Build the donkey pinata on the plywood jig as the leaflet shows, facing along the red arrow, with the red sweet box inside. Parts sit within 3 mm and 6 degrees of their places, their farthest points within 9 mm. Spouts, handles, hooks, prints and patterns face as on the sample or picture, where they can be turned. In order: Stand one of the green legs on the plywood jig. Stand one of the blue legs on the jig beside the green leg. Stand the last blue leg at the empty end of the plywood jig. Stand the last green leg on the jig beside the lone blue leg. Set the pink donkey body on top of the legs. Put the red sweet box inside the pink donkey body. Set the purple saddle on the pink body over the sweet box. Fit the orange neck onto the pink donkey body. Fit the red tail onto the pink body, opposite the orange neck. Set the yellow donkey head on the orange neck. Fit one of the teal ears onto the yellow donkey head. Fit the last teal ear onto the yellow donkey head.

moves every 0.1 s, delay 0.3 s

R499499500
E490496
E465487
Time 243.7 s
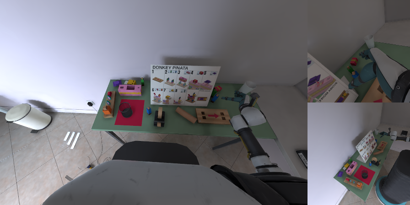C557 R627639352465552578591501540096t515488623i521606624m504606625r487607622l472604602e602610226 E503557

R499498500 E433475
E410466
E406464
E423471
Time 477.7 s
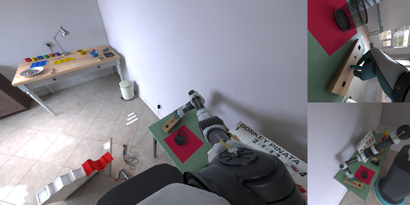C546 R548679379464586536429500429006t515530625i516560626m507544574r490540566l479539559e566608309 E475546

Rt500503499
Rt501507497i501492496m500500498r500501499l500500499
Rt501512496i502488495m500500497r500500497l500500497
Rt502513495i502488495m500500497l501500497
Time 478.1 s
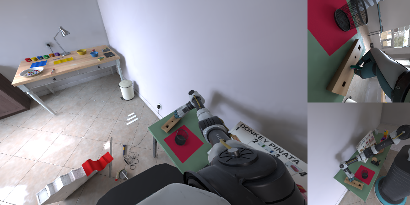C546 R548679379464586536429500429000t515534625i516555627m507544574r490540566l479539559e566608309 E475546

R499496498t501512496m500500497r500500497
R499489498m500500497r500500497l501501497
R499481498m500500497
R494471497500501500500m500500497r499500497
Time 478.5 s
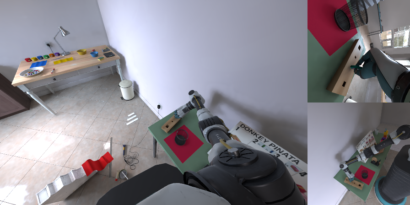C546 R548679379464586536429500429000t515535624i517554626m507544571r491540563l479539557e566608309 E475546

R487464495500504500500m500500497r499500497l500500498
R478461493500508500500
R471460491500511500500t502511497m500500497r500501498l500501498
R466460491500513501500
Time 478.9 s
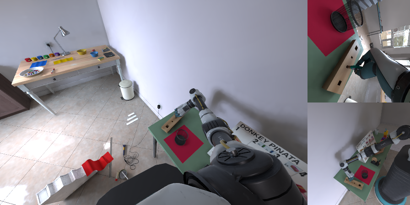C547 R547673378465587536429500430000t515535624i517554626m507544568r490540560l479540554e571609305 E475546

R464460492501514501500
R463460494501515501500m500501498r500501499l500501499
R463461496500516501500
R464461499500516501500
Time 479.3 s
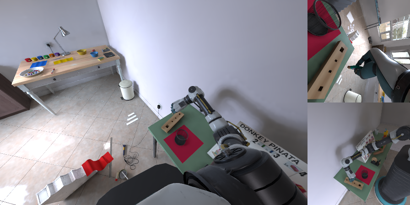C546 R537657376471587541419501441000t515535624i517554626m507544565r490541558l479541552e581609296 E475546

R467461500500516501500r500501499
R479458495500515500500
R493457490500513500500
R503464488500510500500
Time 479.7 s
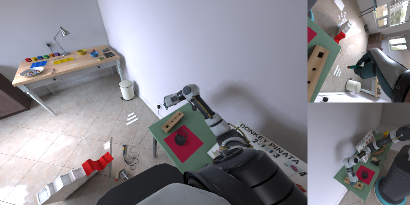C546 R522640375481586547408500461000t515535624i517554626m507545563r490541557l478542551e582611293 E475546

R505475489500506501500
R503486493500503500500
Rt503512496r499501499
R498498500500500500500
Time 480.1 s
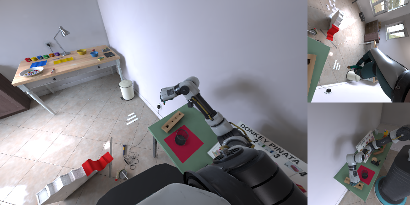C546 R518622371491586550402500481000t515535624i517554626m507545563r490542556l478542551e588606293 E475546

R498499500
hold
hold
hold
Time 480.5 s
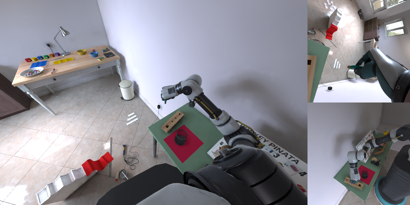C546 R519620370491586550402500482000t515536624i517554626m507545563r490543556l478542551e589605293 E475546

R499499500
hold
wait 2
B499500498
R499499499 B495499492
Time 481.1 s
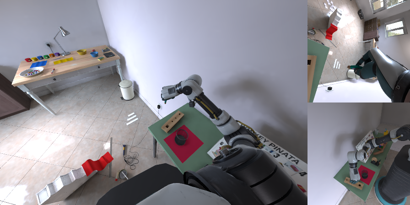C546 R519620371491586550402500482000t515536624i517554626m507545563r490543556l478542551e589605293 E475546

B489498484
B482498474
B475497465
B469496456
B464496448
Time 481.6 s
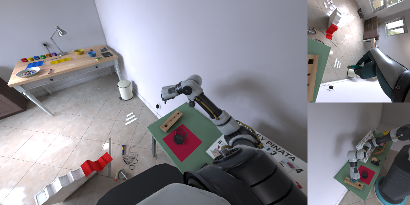C547 R519621370491586550402500482000t515536624i517554626m507545563r490543556l478542551e590604292 E475546

B460496442
B455496435
B452496429
B450496426
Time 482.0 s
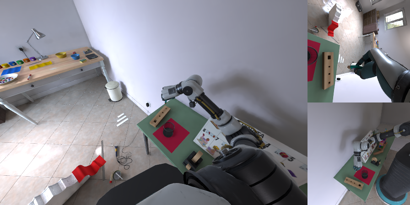C547 R519621370491586550402500482000t515536624i517554626m507545563r490543556l478542551e590604292 E475546

B447496423
B445496421
B445496419
B445496418
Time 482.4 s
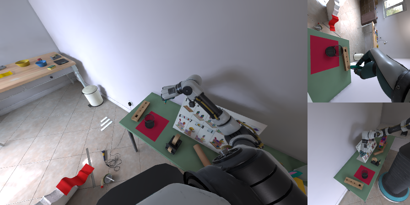C547 R519621370491586550402500482000t515536624i517554626m507545563r490543556l478542551e589604292 E475546

B446496421
B446495422
B450496426
B452496429
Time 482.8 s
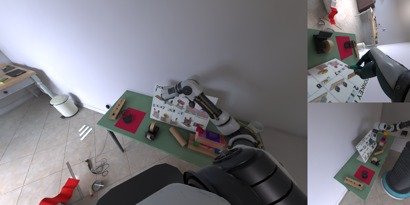C546 R518620370491586550402500482000t515536624i517554626m507545563r490543556l478542551e588605293 E475546

B456496435
B460496442
B465496449
B470497456
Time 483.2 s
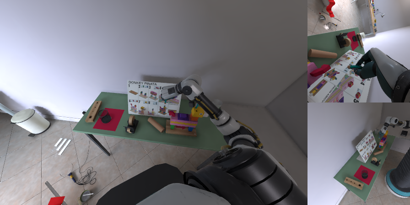C546 R518620370491586550402500482000t515536624i517554626m507545563r490543556l478542551e588605293 E475546

B476497465
B482498474
B489498483
B495499492
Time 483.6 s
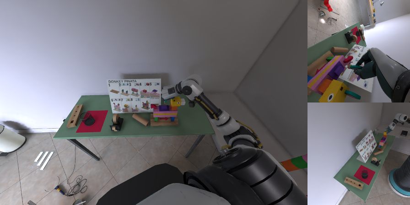C546 R518620371491586550402500482000t515536624i517554626m507545563r490543556l478542551e589605292 E475546

hold
hold
hold
hold
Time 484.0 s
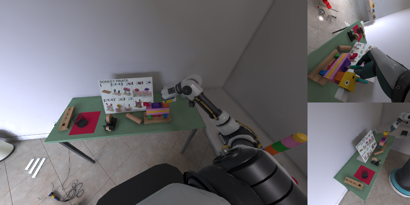C546 R519620371491586550402500482000t515536624i517554626m507545563r490543556l478542551e588605294 E475546

hold
R501491505500503501500
R502484513501507501500
R503482521501512502500
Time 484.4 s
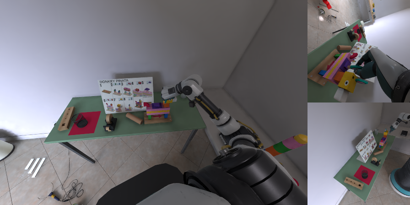C546 R519621370491586550402500482000t515536624i517554626m507545563r490543556l478542551e589605293 E475546

R503485524501514502500
R503493522501511502500
R503501516501505501500
R502503508501502500500
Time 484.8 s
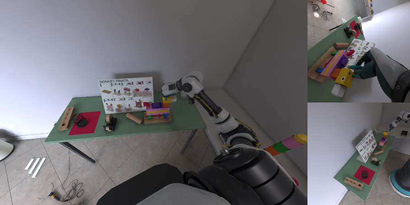C546 R520616376494586551400498492000t515536624i517554626m507545563r490543556l478542551e587605296 E475546

hold
hold
hold
hold
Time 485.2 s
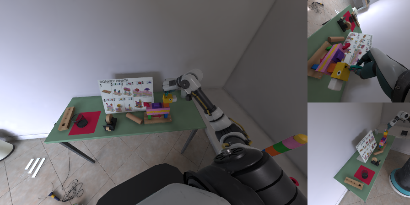C546 R522615383498585552400496502000t515536624i517554626m507545563r490543556l478542551e582607297 E475546

hold
R498501499
R498503499t504512496
R498504499500501500500
R499504500
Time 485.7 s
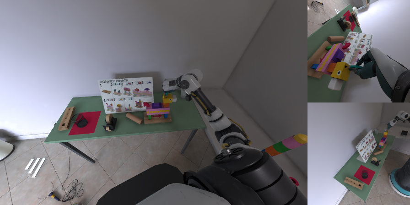C546 R522615383498585553400497502000t515536624i517554626m507545563r490543556l478542551e582608298 E475546

R499504500
R499504499
R499504499t501511496
R499498499
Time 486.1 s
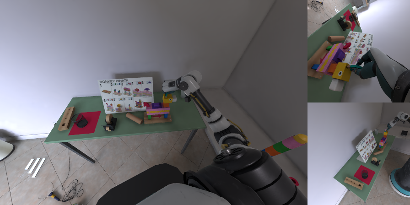C546 R522617383499585552400496503000t517536624i517554626m507545563r490543556l478542551e581609297 E475546

hold
hold
hold
hold
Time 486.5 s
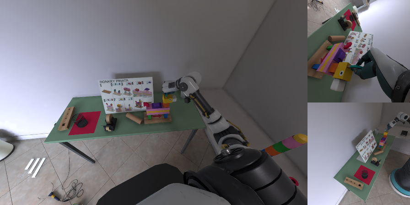C546 R522619383499585553400497503000t516535624i517554626m507545563r490543556l478542551e581610297 E475546

hold
R499496499
R499494499
hold
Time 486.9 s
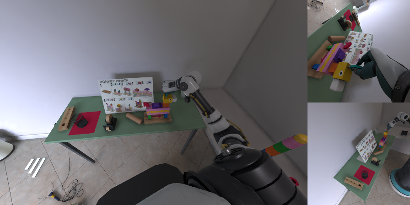C546 R522618383499585552400497503000t516535624i517554626m507545563r490543556l478542551e581609296 E475546

hold
hold
R499498499500498500500
R499497499501495499500
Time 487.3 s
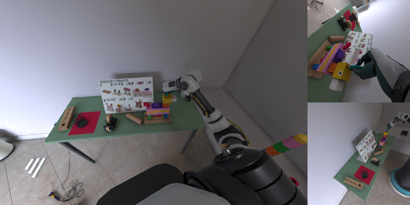C546 R522617383499585552400497503000t516535624i517554626m507545563r490543556l478542551e581609297 E475546

R499496499502493499500
R500496499502493499500
R500498499501495499500
R499501499
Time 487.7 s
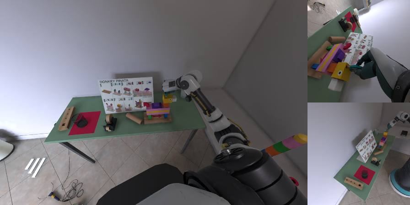C546 R522617383496584553400497497000t516535624i517554626m507545563r490543556l478542551e582608297 E475546

R498503499500499500500
R499504499
R499504499
R499504499
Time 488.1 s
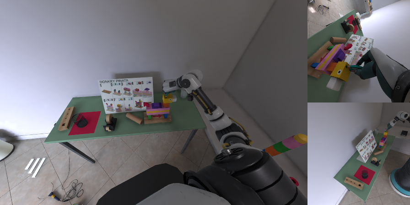C546 R522617383494584554400498492000t516535624i517554626m507545563r490543556l478542551e583607298 E475546

R499504499
R499498499
hold
hold
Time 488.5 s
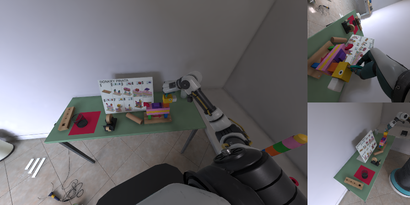C546 R522619383494584554400498492000t515536624i517554626m507545563r490543556l478542551e582608297 E475546

hold
hold
hold
hold
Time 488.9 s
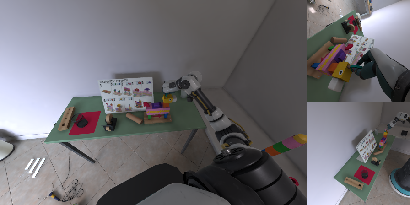C546 R522619383494584554400498492000t516535624i517554626m507545563r490543556l478542551e582608297 E475546

hold
R499496499
R499494499
hold
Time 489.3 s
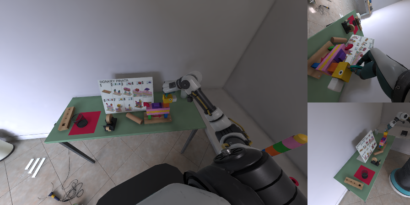C546 R522619383494584554400498492000t516535624i517554626m507545563r490543556l478542551e582607297 E475546

R499497499
hold
hold
hold
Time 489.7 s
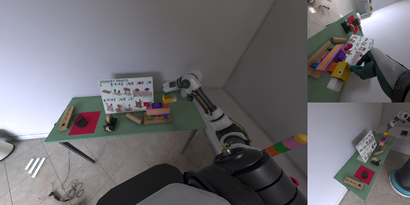C546 R522617383494584554400498492000t516535624i517554626m507545563r490543556l478542551e583607298 E475546

R499496500500502502500
R499495501500503504500
R499498500500502503500
R499501499
R499503499
R499504500
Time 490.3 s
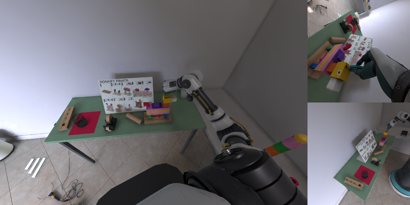C546 R522617384493584554400495494000t516535624i517554626m507545563r490543556l478542551e584606297 E475546

R499504499
R499504499
R499498500500500500500
R499497500
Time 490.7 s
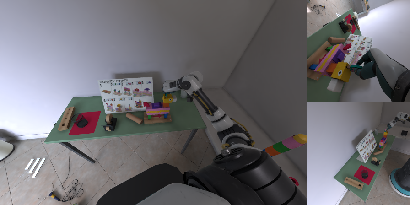C546 R522618384492584554400494495000t516536624i517554626m507545563r490543556l478542551e584607296 E475546

hold
Rt501511497
hold
hold
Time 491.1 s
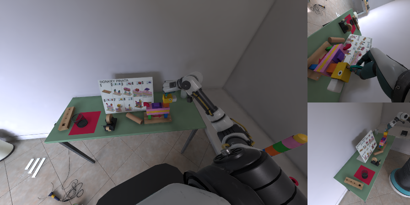C546 R522618384492584554400494495000t516536624i517554626m507545563r490543556l478542551e584607297 E475546

R499497499
R499495499
hold
hold
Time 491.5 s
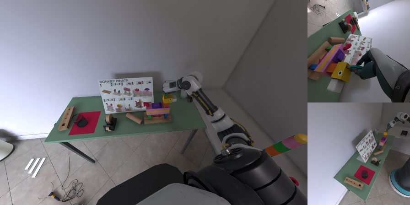C546 R522618384492584554400494495000t516535624i517554626m507545563r490543556l478542551e584607296 E475546

hold
R500497498
R500495497500501501500
R501495496500502502500
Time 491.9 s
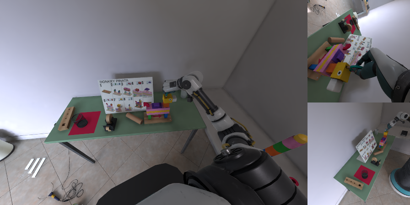C546 R522617384492584554400494495000t516535624i517554626m507545563r490543556l478542551e584606297 E475546

R500498497
R500501498
R498504499
R498504500
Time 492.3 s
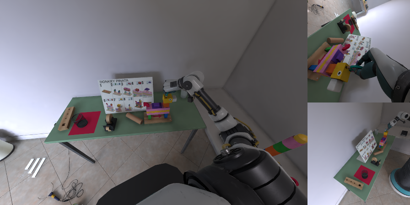C546 R522616383492584554400492497000t516535624i517554626m507545563r490543556l478542551e587605296 E475546

R499504500
R500504499
R499504499
R499498499
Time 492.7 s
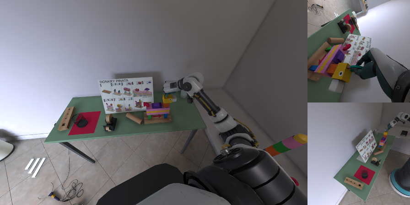C546 R522618383492584554400492497000t516535624i517554626m507545563r490543556l478542551e587605295 E475546

hold
R499496500
hold
hold
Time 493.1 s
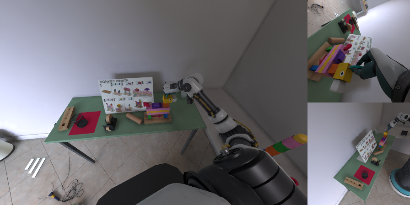C546 R522619383492584554400492497000t515535624i517554626m507545563r490543556l478542551e587606295 E475546

hold
R499495499
R499493499
R499494499
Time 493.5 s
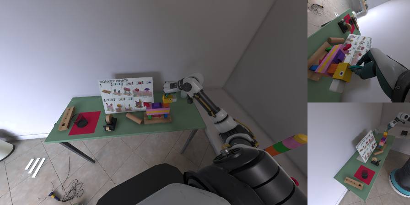C546 R522619383492584554400492497000t515535624i517554626m507545563r490543556l478542551e587605295 E475546

hold
hold
hold
R499497500
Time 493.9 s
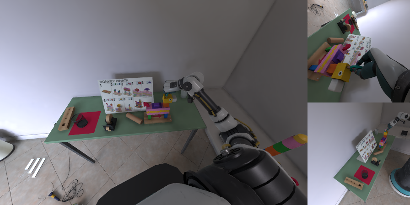C546 R522617383492584554400492497000t515535624i517554626m507545563r490543556l478542551e587605295 E475546

R499496501500501501500
R499497501500502501500
R499500500
R499503499
R499504499
R499504499
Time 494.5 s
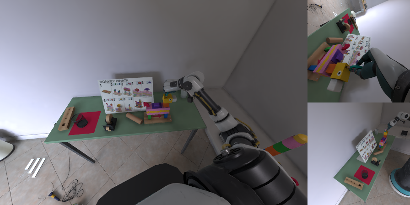C546 R522617383492584554400491498000t515535624i517554626m507545563r490543556l478542551e587605295 E475546

R499504499
R499504499
R499498499t504511497
hold
